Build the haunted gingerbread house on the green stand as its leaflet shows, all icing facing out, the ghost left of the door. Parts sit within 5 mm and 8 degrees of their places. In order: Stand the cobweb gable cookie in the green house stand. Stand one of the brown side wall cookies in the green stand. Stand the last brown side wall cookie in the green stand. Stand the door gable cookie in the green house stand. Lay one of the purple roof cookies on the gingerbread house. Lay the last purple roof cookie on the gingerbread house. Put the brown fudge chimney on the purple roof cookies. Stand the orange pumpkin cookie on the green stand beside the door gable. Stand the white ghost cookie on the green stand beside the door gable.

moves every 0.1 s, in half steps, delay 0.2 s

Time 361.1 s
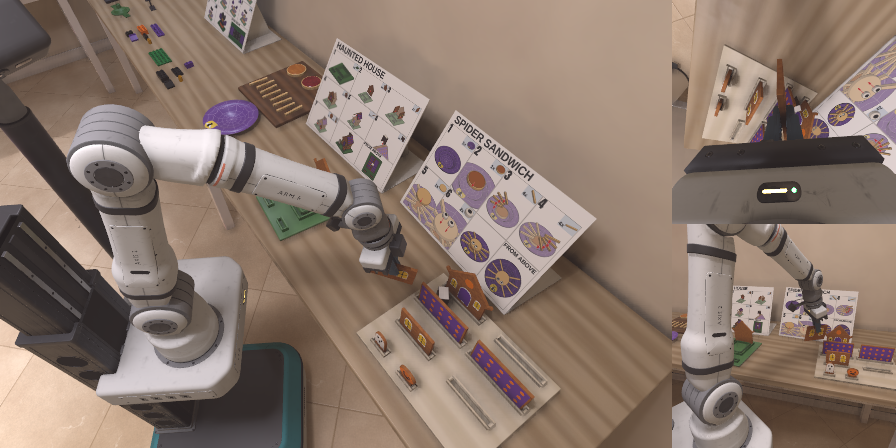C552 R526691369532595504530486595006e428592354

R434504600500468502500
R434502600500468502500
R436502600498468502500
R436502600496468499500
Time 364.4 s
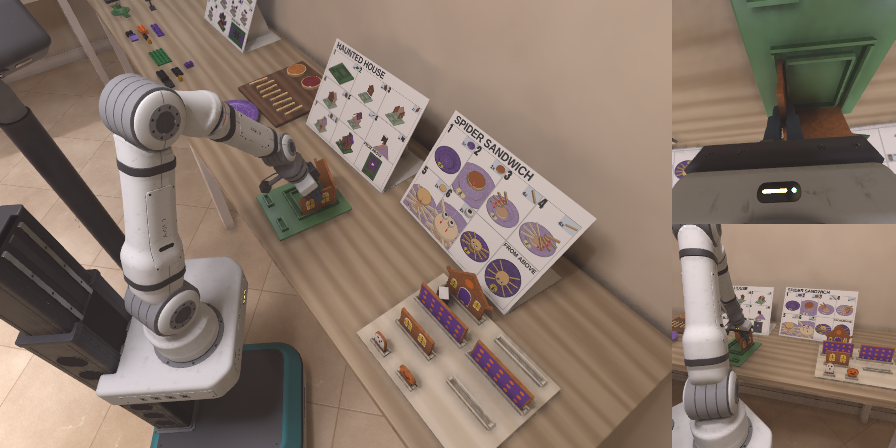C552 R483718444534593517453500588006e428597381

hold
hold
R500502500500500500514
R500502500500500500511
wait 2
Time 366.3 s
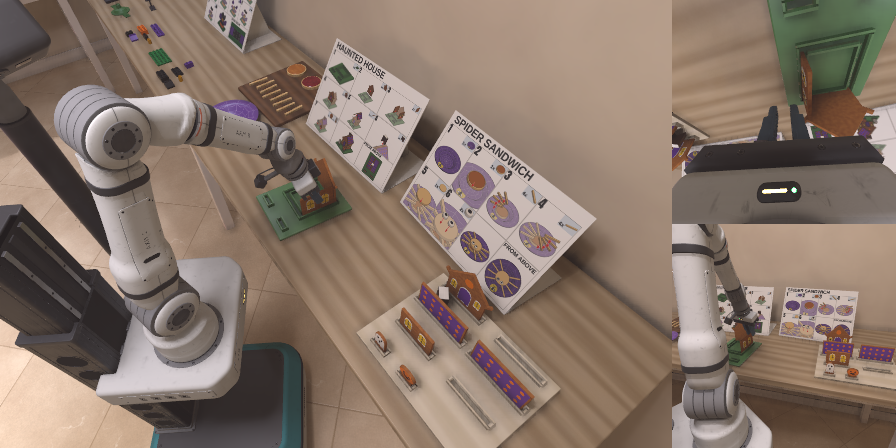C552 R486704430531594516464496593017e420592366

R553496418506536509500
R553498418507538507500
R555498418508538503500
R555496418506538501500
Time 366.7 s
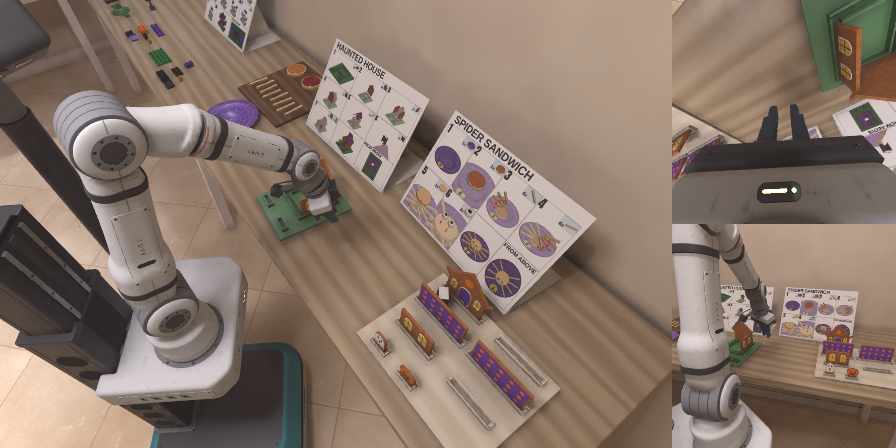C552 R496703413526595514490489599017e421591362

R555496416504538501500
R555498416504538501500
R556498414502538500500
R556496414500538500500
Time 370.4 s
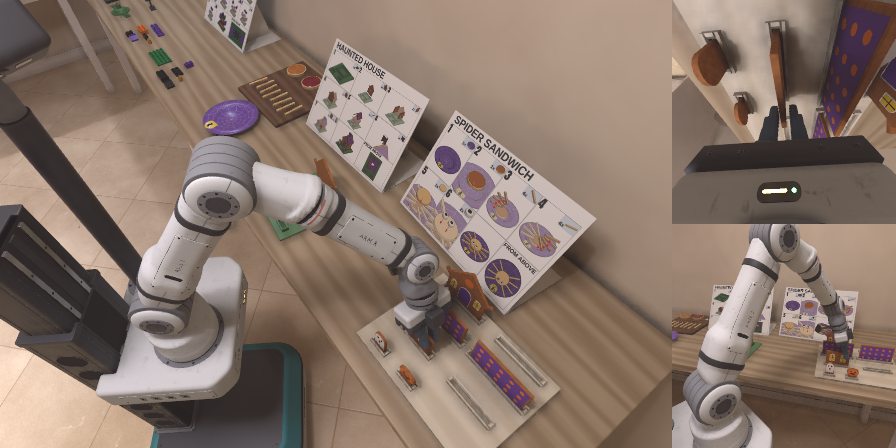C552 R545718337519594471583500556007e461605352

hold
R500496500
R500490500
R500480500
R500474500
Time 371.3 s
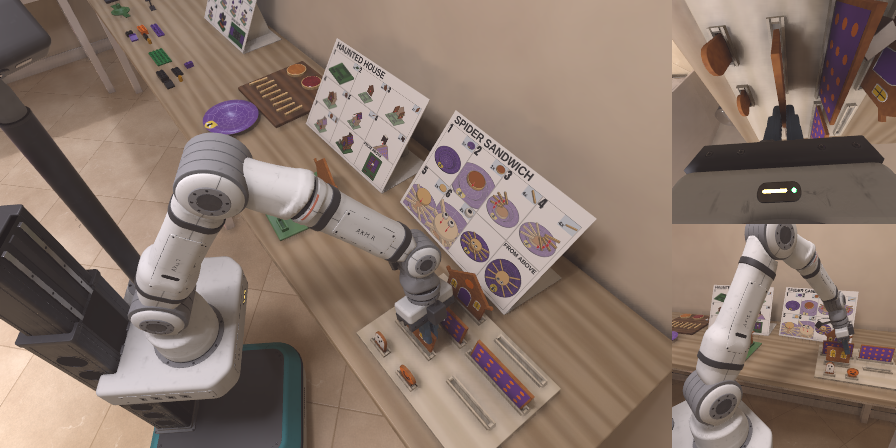C552 R545712337520594471583500556006e458604352

R502492500
hold
hold
hold
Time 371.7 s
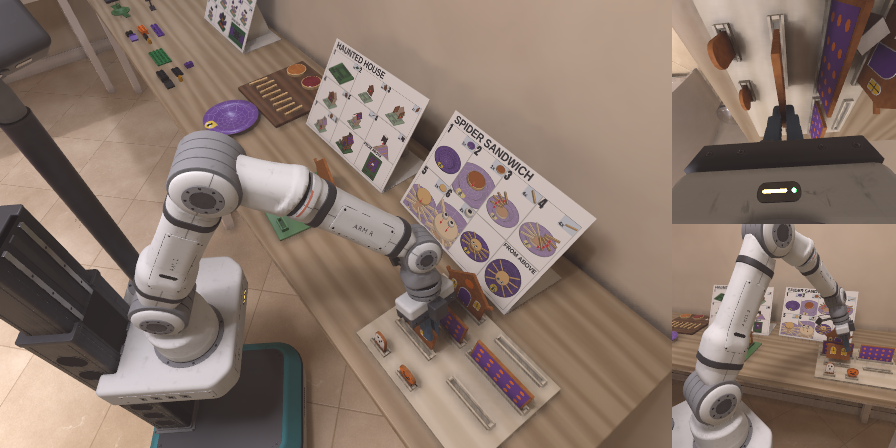C552 R545709337519594471583500556006e456603352

R497490504
R492476509500502500500
R479464527502504498500
R467460547507508497500
R453464571513516496500
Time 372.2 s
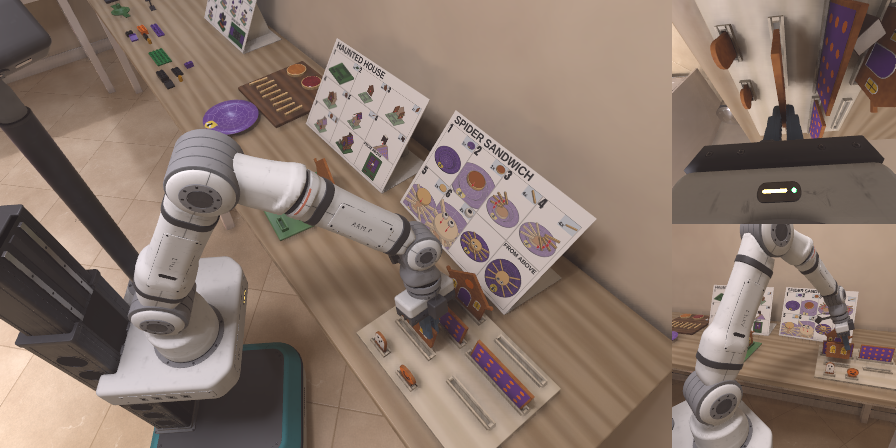C552 R544706338519594471583500556006e455602352

R446472588519522495500
R445478594523526494500
R447480592528528493500
R449482591530528493500
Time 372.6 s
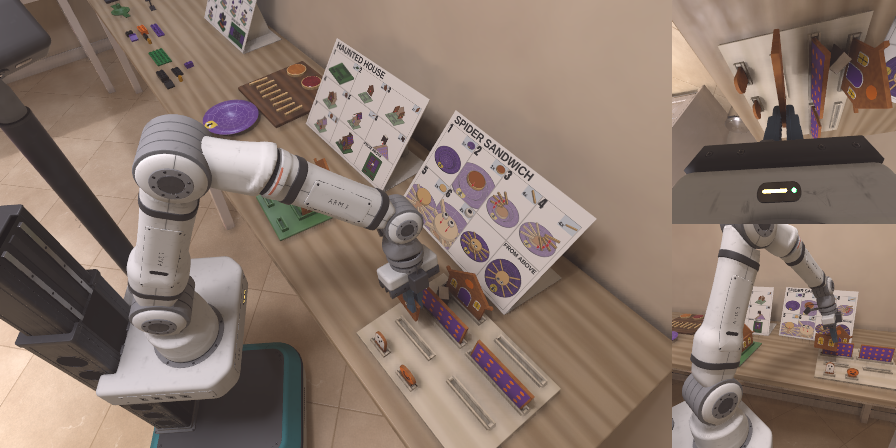C552 R536699351520595477588493547006e444597355

R452482589530528493500
R454482587530528493500
R454480585530526493500
R450480587530528493500
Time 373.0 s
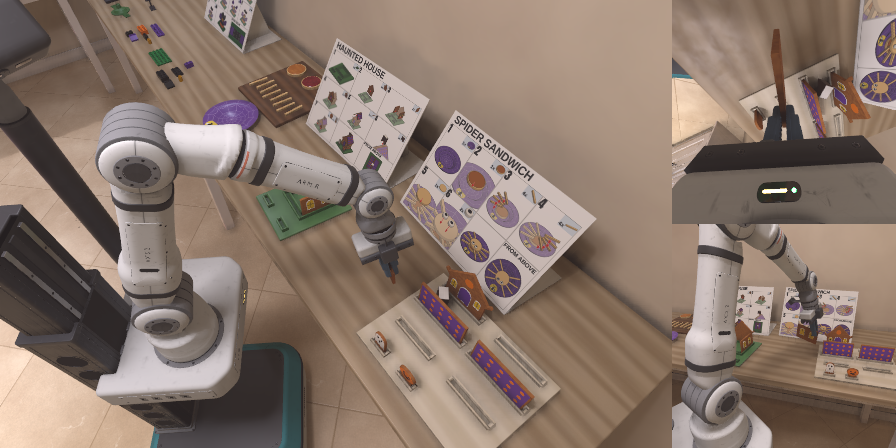C552 R525695370522597492595481526006e433594357

R448480590529528495500
R443480593527530499500
R439478595524532504500
R432478596521534508500
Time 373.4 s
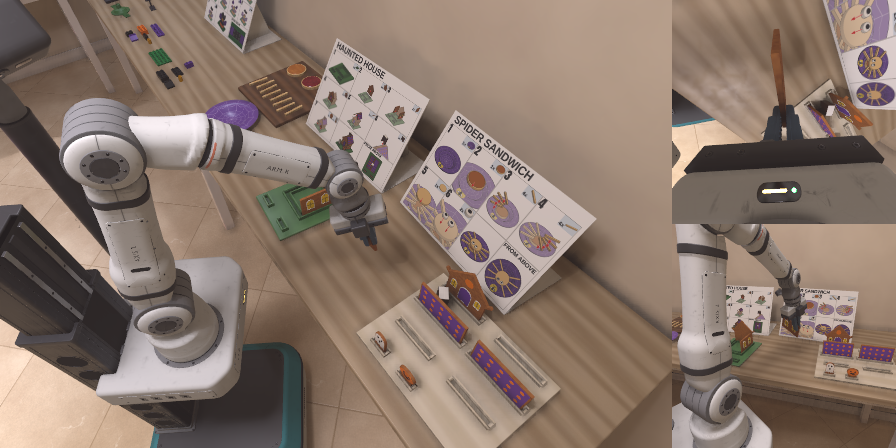C552 R515691388527596507596473502006e422591357

R430476595521534510500
R427478593518534511500
R425478590518534513500
R425478588513534517500
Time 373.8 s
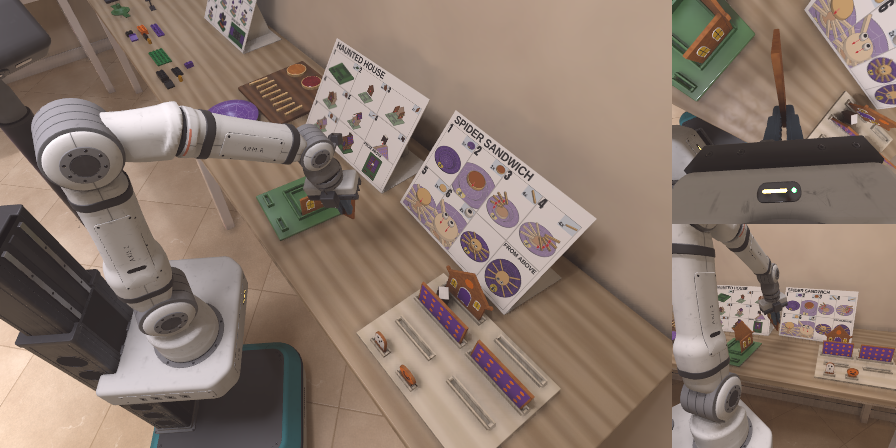C552 R501687408526595515594478475006e415590356

R424478586509532520500
R427482581502532523500
R430488573495530526500
R435496568489528527500
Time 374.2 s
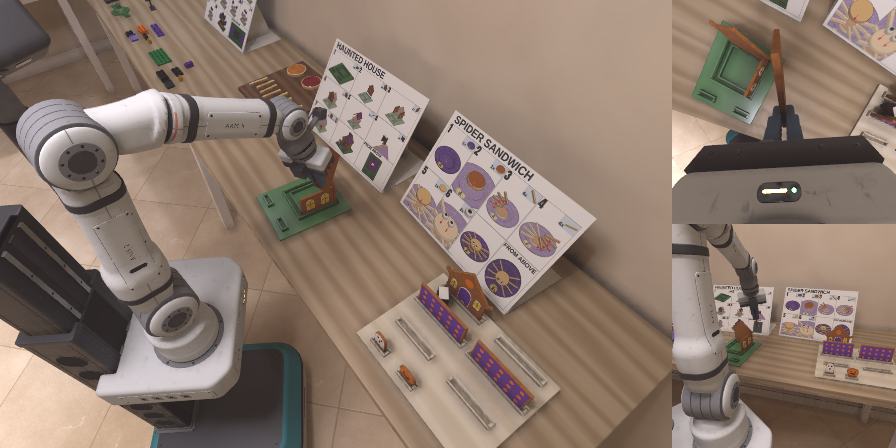C552 R486682426520596518587491451006e412590356

R438504566487526528500
R440512563485526528500
R447522560483526527500
R453534557481526525500
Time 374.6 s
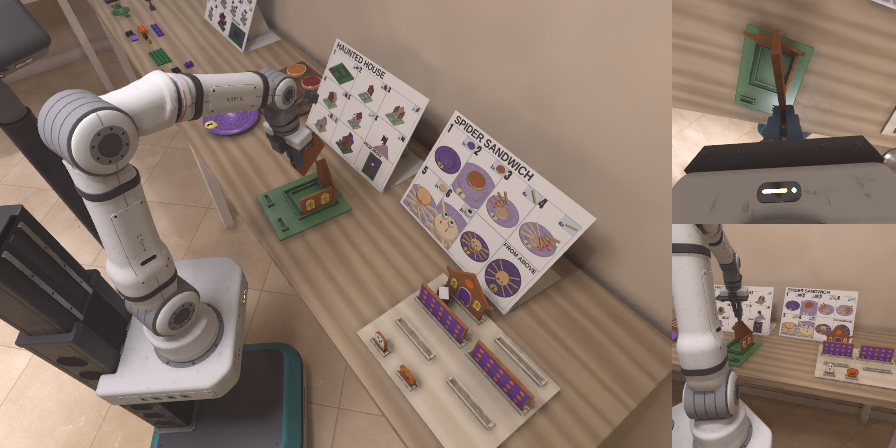C552 R470681442503600508574503433006e419592368

R460546554479526525500
R469558547478524522500
R481568539480524523500
R490576531482520519500
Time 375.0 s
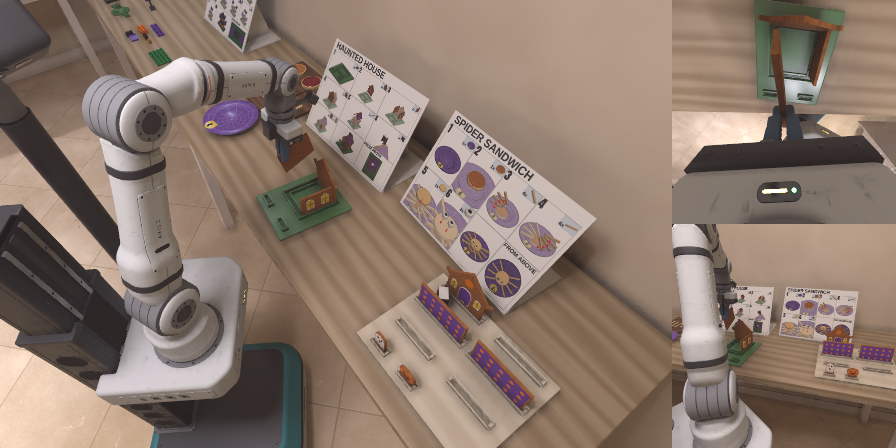C552 R461687452487599496561505421006e425596380

R498578522485516516500
R503570517490510508500
R506556509495506503500
R505538505
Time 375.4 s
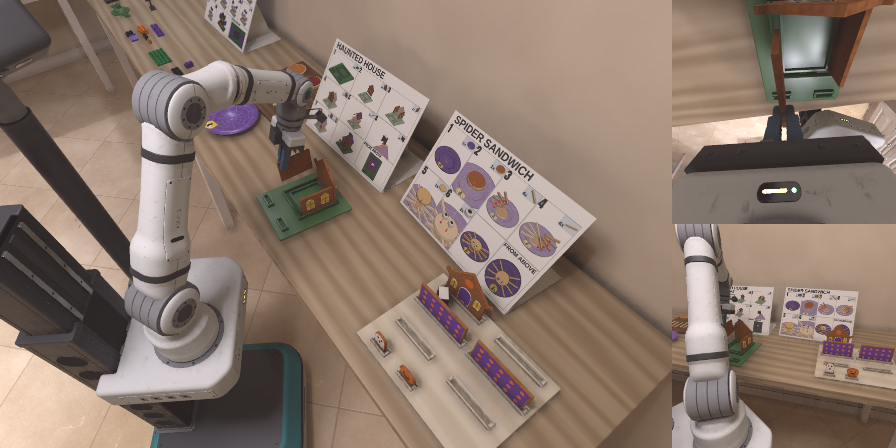C552 R459703459472595486548501412006e434605396

R504524503
R502512500
hold
hold
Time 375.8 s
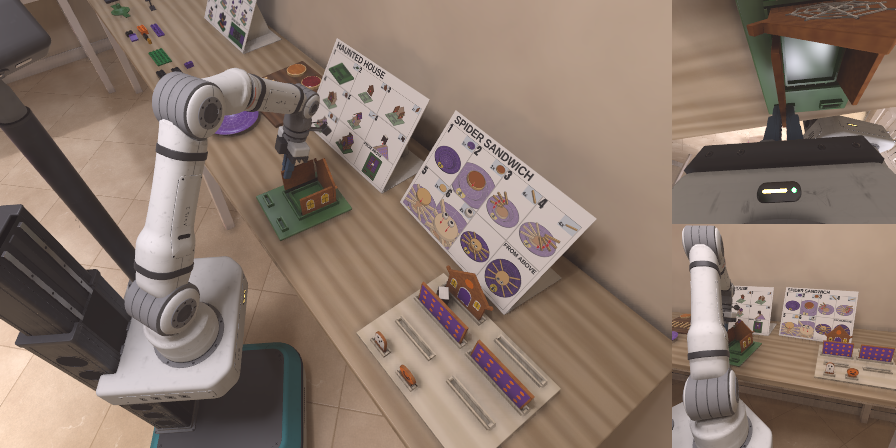C552 R460712461470594484546500411006e437609402

hold
hold
R502502502
R503504505
R505508505
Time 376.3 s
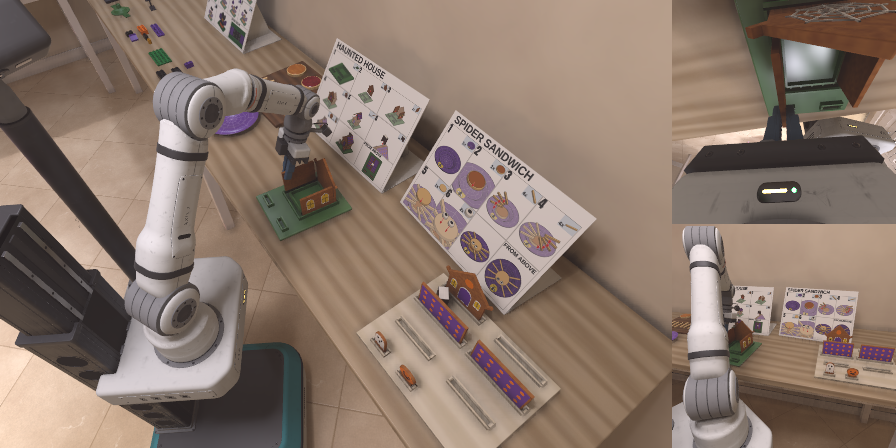C552 R460712461470594485546500411006e437609402

R505508505
R504510503500498500500
R502510502
R502512500
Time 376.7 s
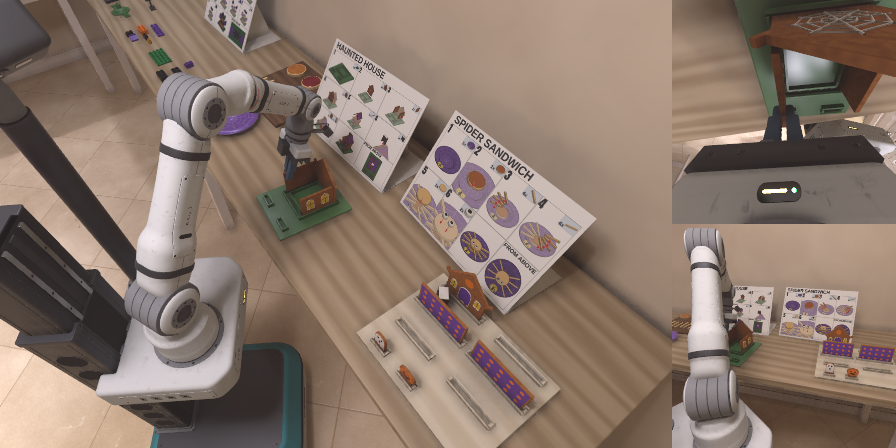C552 R461714462470594485546500411006e438610403

R502510500
R502510500
R500508500
R500508500
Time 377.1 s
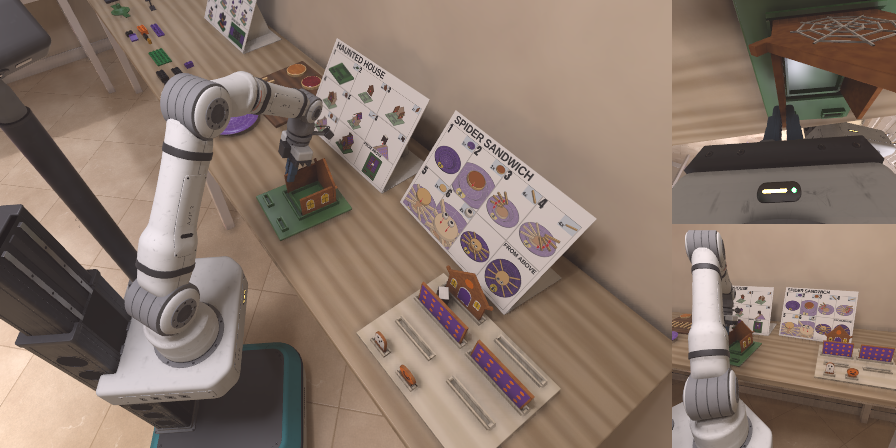C552 R461717462470594484547500412006e439611404

hold
hold
R500500500
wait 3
R500500500500500500514
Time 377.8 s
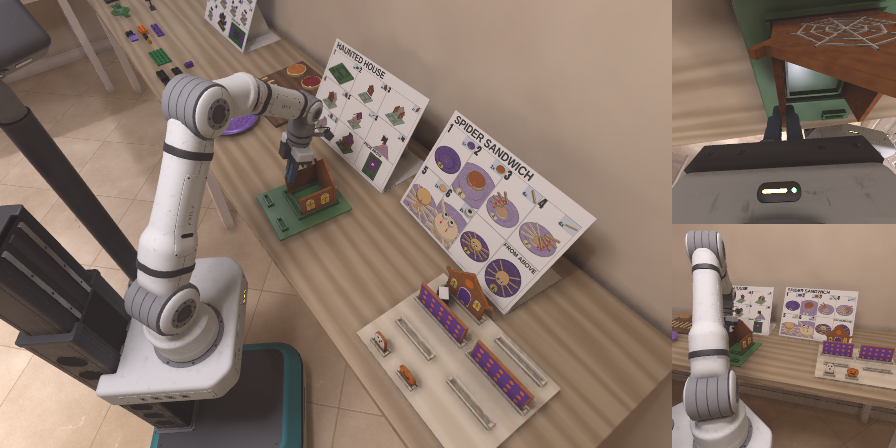C552 R461717462470594484547500412006e439612405

R500500500500500500511
hold
hold
R502496500
R504488503
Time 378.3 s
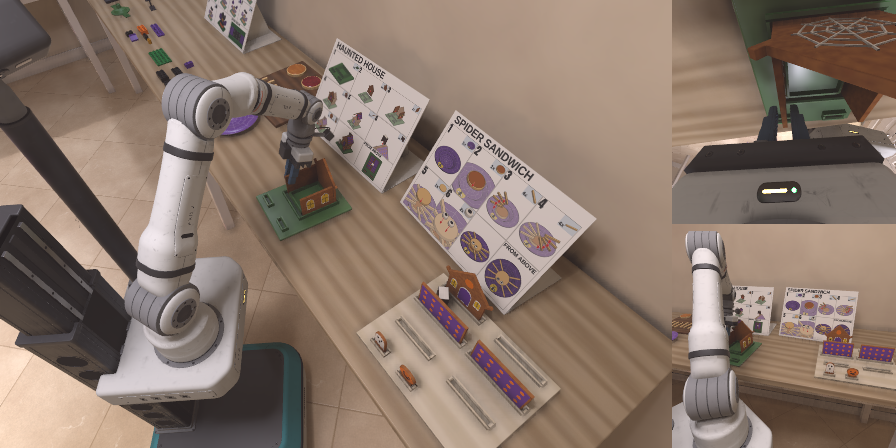C552 R461717462470594484547500412017e439612405

R509476506
R513460508
R524446504500500498511
R541440489505496495500
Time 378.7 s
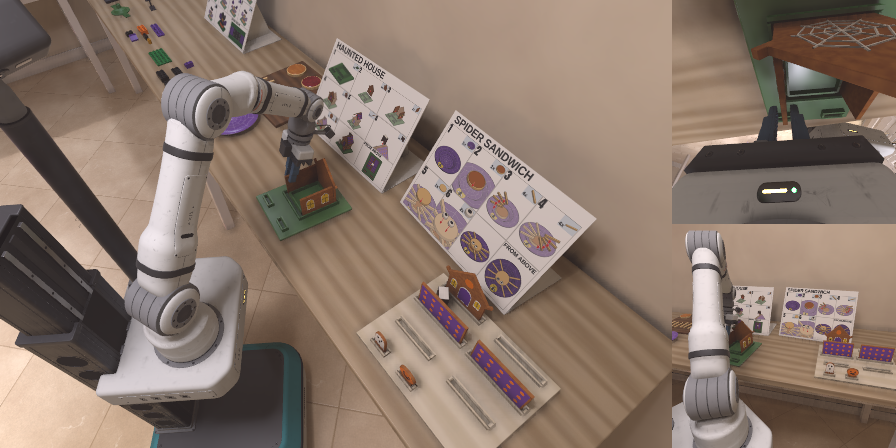C552 R463714463470594484547500412017e439611404

R554444473510490490500
R562460460515482484500
R563474454518478479500
R561482456521476475500
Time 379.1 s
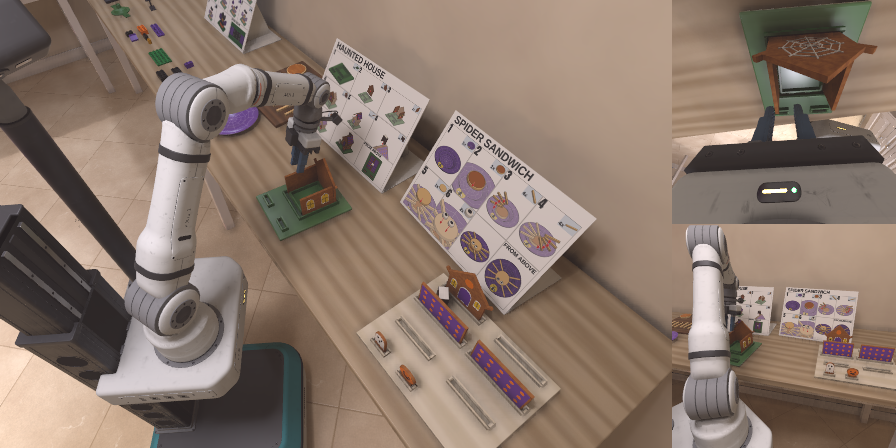C552 R470703461474596487550501413028e439608399

R556484457521476475500
R554486459519476475500
R554486459517476473500
R554484459517474473500
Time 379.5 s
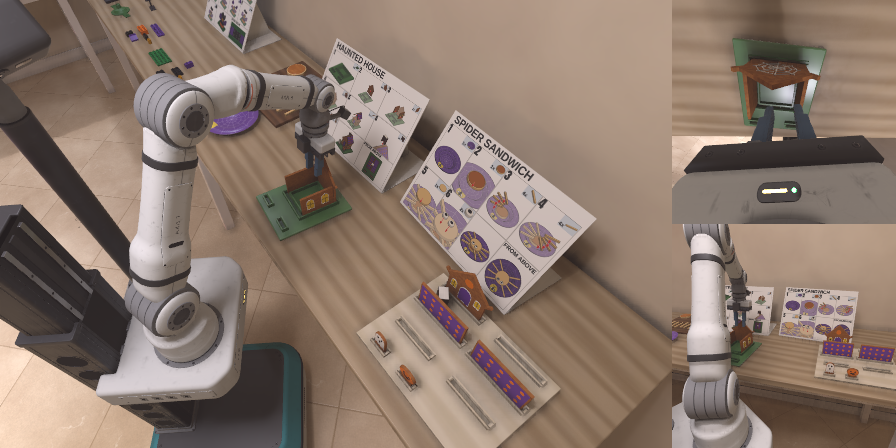C552 R483699452492600498564504423028e436601387

R554484459515474474500
R559484456513474474500
R559482454511474473500
R562480448508472475500
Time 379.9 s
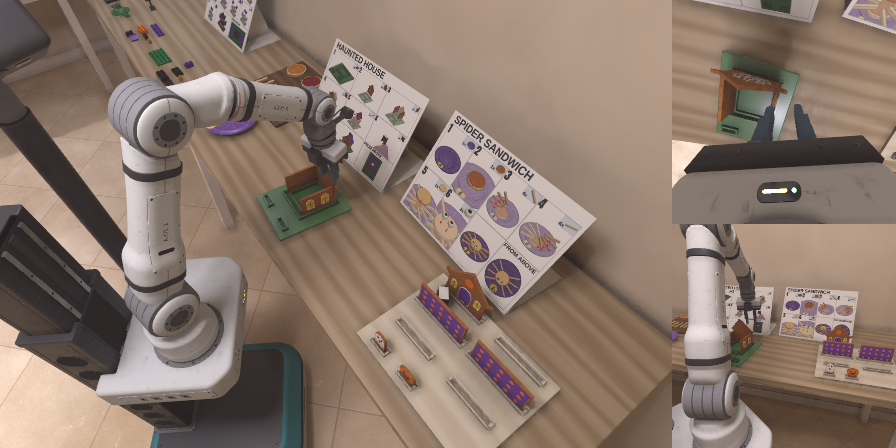C552 R494696443510599510577499436028e431596377

R567480443502468476500
R572480436493466481500
R573478432488466486500
R575478432486466487500
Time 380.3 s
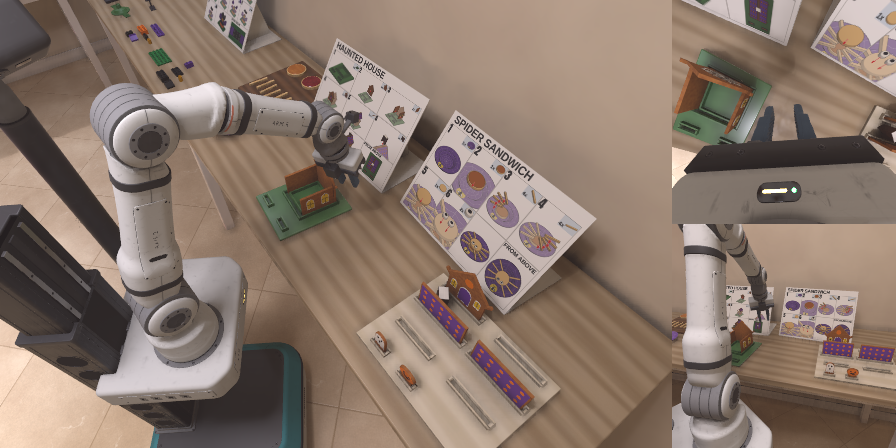C552 R507692432524595520588488453028e429594369

R573480430484466487500
R573480430482466489500
R571480431479468492500
R566482435476468498500
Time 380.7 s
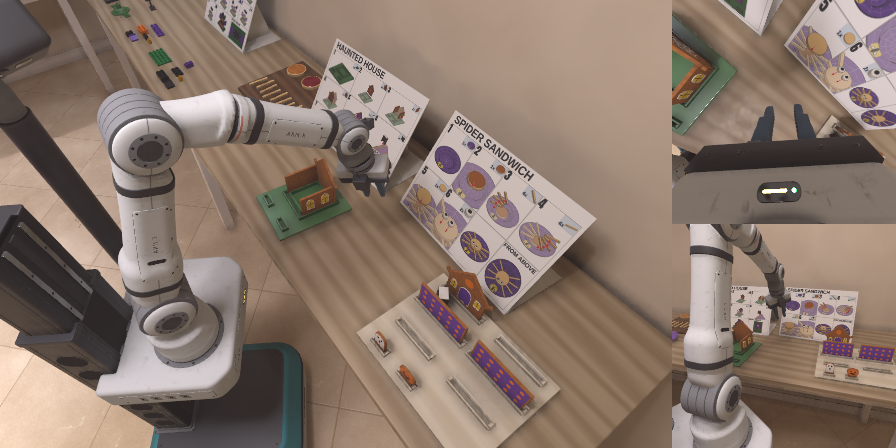C552 R523688418529594517594475478028e432594366

R562482438473470501500
R557486439471474503500
R555488439471476505500
R555492441470476507500
